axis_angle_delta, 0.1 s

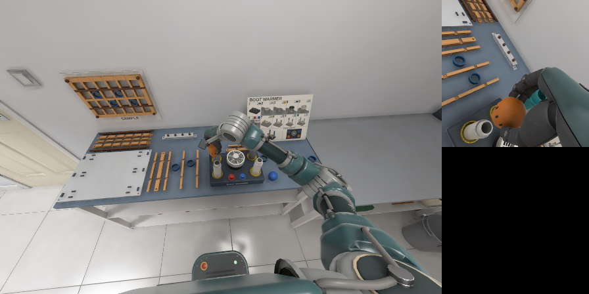R 517 -16 293, 0 0 -100, 87 50 0, 42, tips 15 18 124, 23 75 126, 5 75 125, -10 43 56, -22 42 51. Base. Camera 129 -11 787, 62 -6 -78, -9 -100 0

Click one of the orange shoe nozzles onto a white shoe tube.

position: -0.1 -0.5 -1.8; gripper: 2.7; thumb: 0.4 4.1 -1.5; index: -0.2 -2.4 -0.6; middle: 0.0 -2.2 -0.8; ring: 0.0 -0.1 0.0; little: 0.0 0.0 0.0
base: 0.0 0.0 0.0
